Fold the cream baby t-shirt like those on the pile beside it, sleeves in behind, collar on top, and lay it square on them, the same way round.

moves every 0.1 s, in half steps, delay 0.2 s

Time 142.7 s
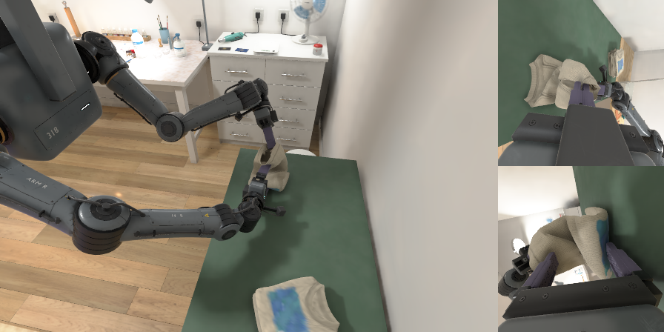C543 R513666410531521593494598480092e423614325 L519647424523563426477429433003e432632440

L502522504496506507500
L502520504497506506500
L502518507497506506500
L502518507496504507500
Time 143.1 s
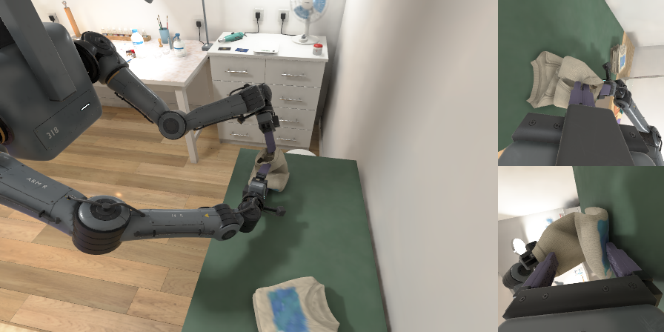C543 R513666410531521593494598480092e423614325 L520652425517562423478427436003e434630441

L502514507497504506500
L503512506497504503500
L502510504497502503500
L502508504499502504500
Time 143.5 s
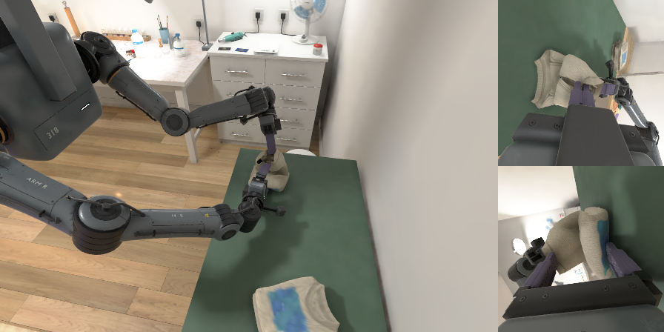C543 R513666410531521593494598480092e423614325 L520655426512561422479424438003e436628442

hold
hold
L499500501
hold
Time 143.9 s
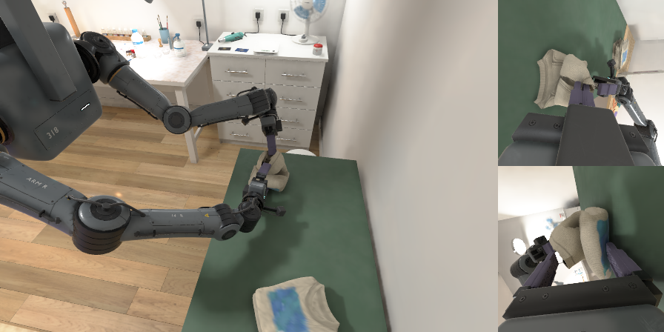C543 R513666410531521593494598480092e423614325 L520656427510561421480424439003e437628443

L500500500
hold
hold
hold
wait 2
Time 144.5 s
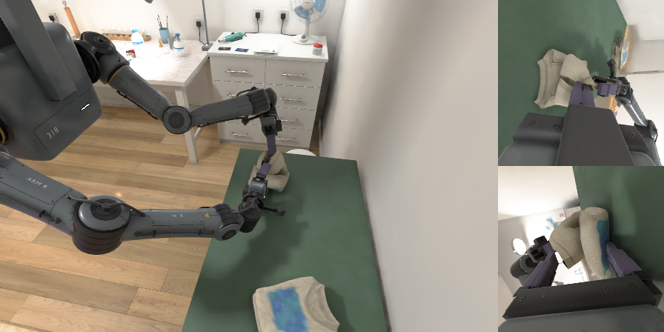C543 R513666410531521593494598480092e423614325 L520656427510561421480424439003e437628443

R498500493
R495500487
R494500480497500500500
R494500478
R494498478
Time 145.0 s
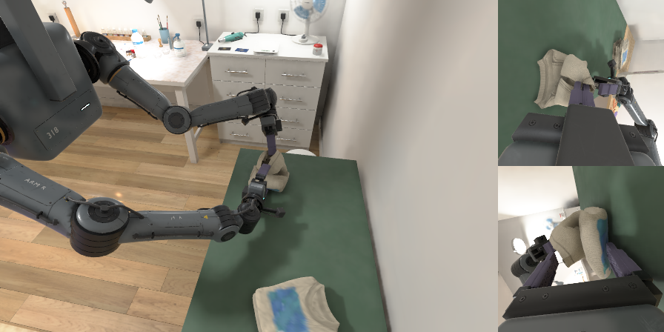C543 R512667407531521593494598480092e422613322 L520656427510561421480424439003e437628443

R494498478499500501500
R494498475
R491496472
R489498471497500500500 L500492500500498497500
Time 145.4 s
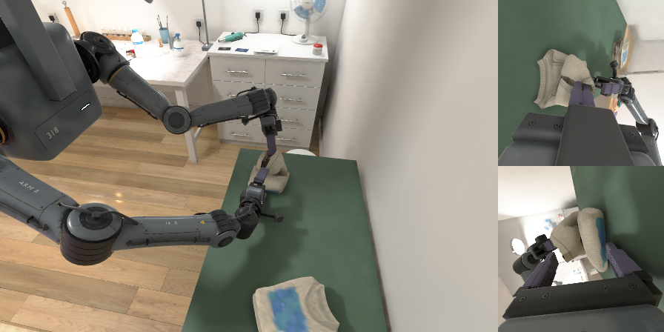C543 R511666402531522592493597479092e421612317 L520656427510561421480424439003e437628443

R491498469 L500484500501498496500e490506488
R489496468499500501500 L499482499501496496500e488506486
R489496465497500503500 L499482499501496496500e490506490
R488494464493500502500 L500480497503496494500e491508492
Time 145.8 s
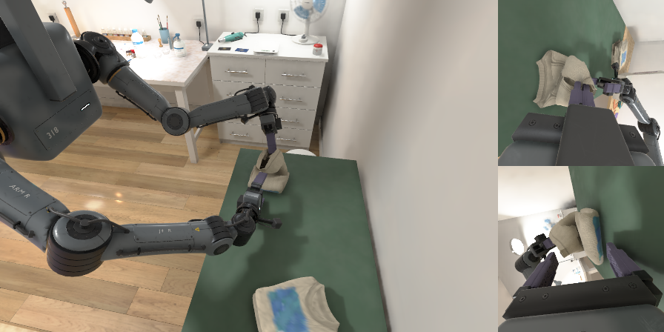C543 R509665395531524592492597477092e419610311 L520654427513561422479425438003e435629441

R488492464492500500494 L500478497503494494500e491508495
R486488462492500503500 L498478496503494494500
R486486459490498504490e492460468 L498480496503494494500
R486484459489498503500e492458468 L498480493504496493500
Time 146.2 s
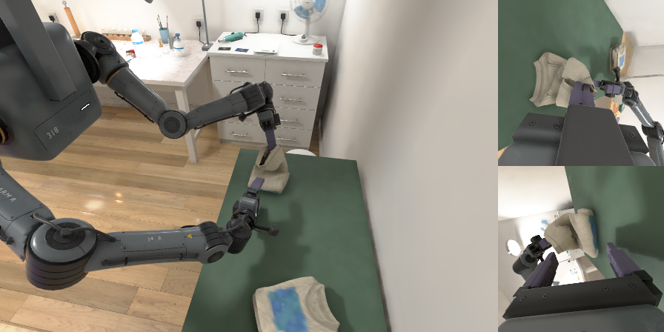C543 R506664387531530591491596472092e417604303 L520649426519562424479427435003e433631440

R486482459490500502493e488460466 L498478490506496494500
R483482457490500504500 L495476487506496494500
R483480457490500504496 L494476483507496493500
R483482457489500503500 L494478478507496493500
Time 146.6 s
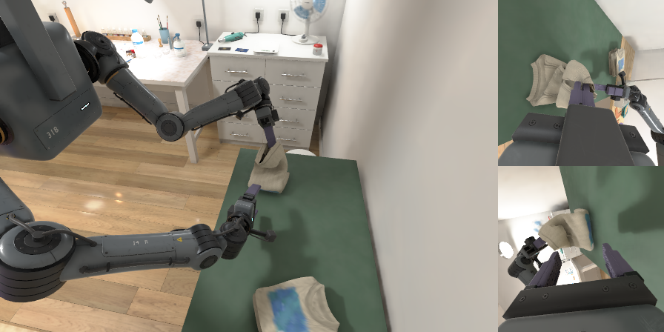C543 R502660378529537588488593465078e414595296 L519644425525564427477431432003e431632438

R483486457489498503496 L492478476507496493500
R486488456490498504500 L491484475507496493500
R485492458492500503500 L492488473508496491500
R483494457493500502500 L492494473510496493500
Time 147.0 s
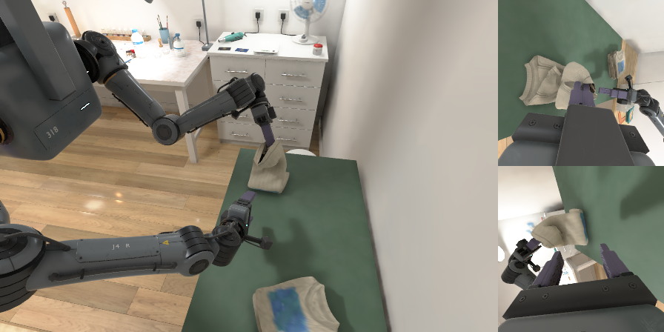C543 R498656368528545585486589457070e410588290 L518640419531566432476436427003e427634436

R483496457494500503497 L491500472510498496500
R486496459496500502500 L491502472511500497500
R485496461496500502500 L491502469513500495500
R486498459496500502500 L489500468513500495500
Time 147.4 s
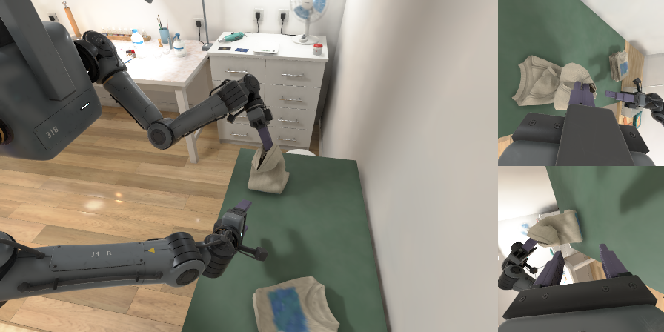C543 R495655359528549583485587453067e406584285 L516639413535570438474443422003e424637434

R486498459496500502497 L489502468514502497500
R486498462496498502500 L489502468514502497500
R488500464496498502500 L491502466514500497500
R488500464496500502500e490484488 L491502466514500497500
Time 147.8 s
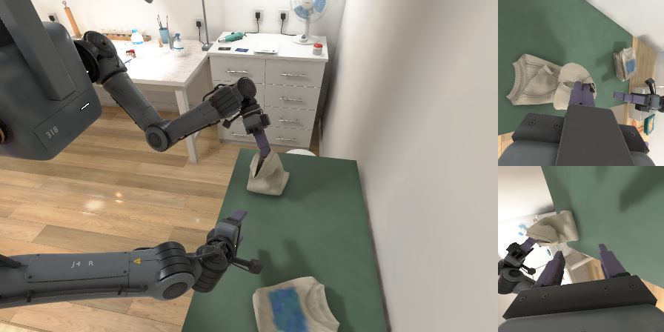C543 R492655350527552581484585451064e402581281 L513639406537575445472452417003e422639435

R486498465496500502500e488480489 L491502466513500498500
R488498466496500502500 L489504468513502498500
R491500469496500502497 L489506468513502498500
R491500472 L489510468513502501500
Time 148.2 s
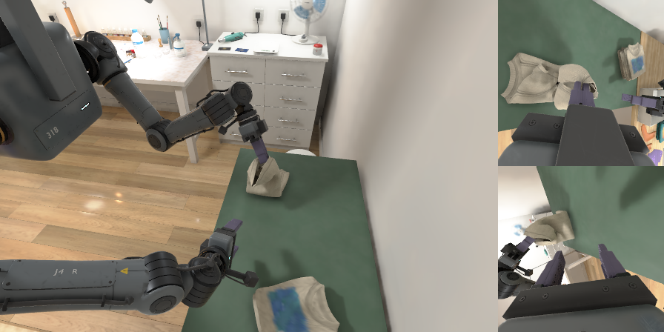C543 R489655342526555579483584448064e399578279 L511640399538579453471462412003e422640437

R491500475497500500500 L492510470513502501500
R494500486 L495504482
R498500496 L498500493e489508495
Le480514492
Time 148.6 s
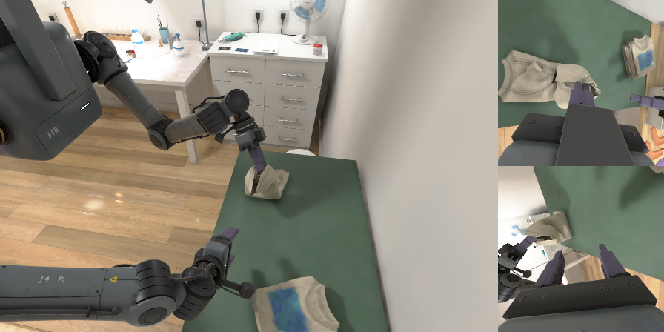C543 R487655337526557578482582446061e397577277 L509642393537583459470469410003e423640438

Le479512493
Le480510492
Le481510493
R500500500 L499502499e484508493
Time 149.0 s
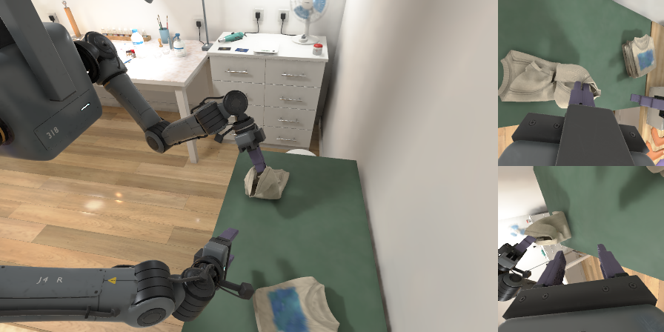C543 R487655337526556578482583446061e397577277 L509642393537583459470469410003e419642436

R497500492499500501500 L497506489506500500500e493504502
R495500485 L492512476511500500500
R497500486 L491516469514502500500
L491518469511502500500
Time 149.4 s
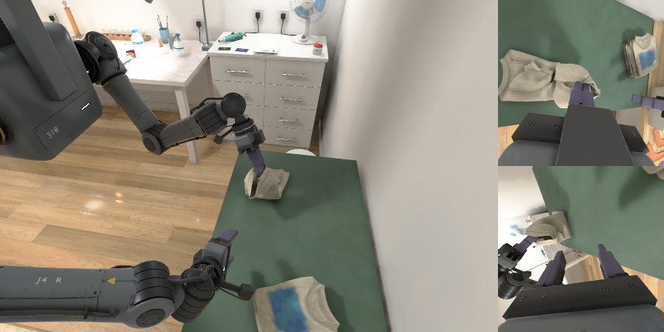C543 R486655336526557578482582446061e396576277 L508643390537585463470473408003e417643437

L492516470511502500500
L492516470513500501500
L492514470513500501500
L492516473511502503500
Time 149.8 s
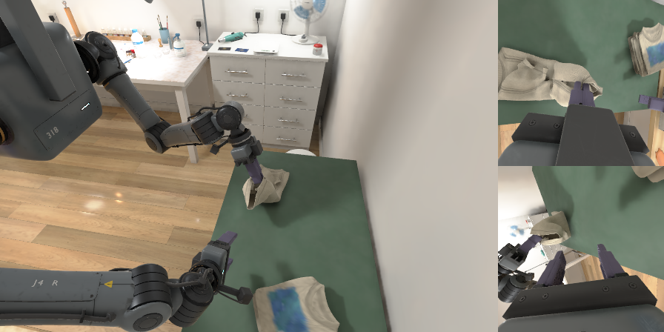C543 R486655335526557578482582446061e396576277 L506647383537588471470482407003e420642438

L491516475511502505500
L491516475511500505500
L492518476510500504500
L492518476510502504500
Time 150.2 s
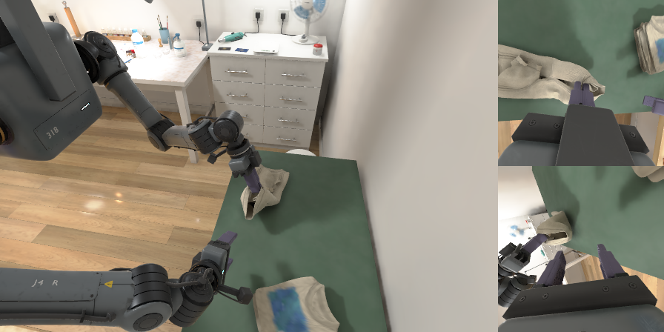C543 R486655335526557578482582446061e396576277 L504651377534591478469489405003e423639437

L492518476510502504500
L494516478510500504500
L494516480510500504500
L494518480510502504500
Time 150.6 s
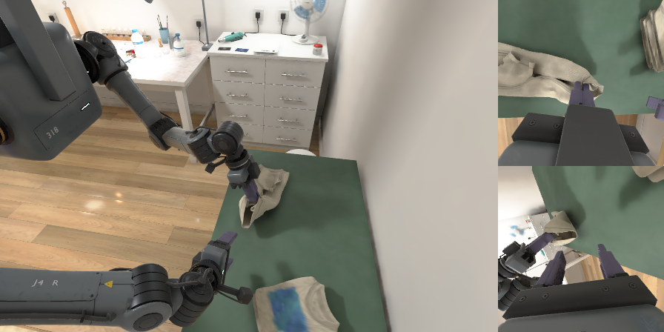C543 R486655335526557578482582446061e396576277 L503655372531594485469496405003e424636434

L494518480509500503500
L494516483507500504500
L494514486506500506500
L495514485506500506500
